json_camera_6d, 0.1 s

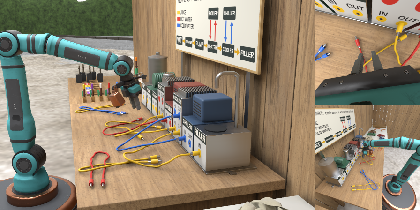R -107 9 1805, 25 87 42, 65 17 -74, 25. Base. Camera 536, -1 -97 -24
{"arm": {"position": [-0.107, 0.009, 1.805], "rotation": [0.718, -0.456, 0.525, 0.650, 0.170, -0.741], "gripper": 0.025}, "base": [0.000, 0.000, 0.000]}

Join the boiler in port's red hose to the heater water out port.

{"arm": {"position": [-0.125, 0.028, 1.836], "rotation": [0.653, -0.468, 0.595, 0.726, 0.164, -0.668], "gripper": 0.025}, "base": [0.000, 0.000, 0.000]}
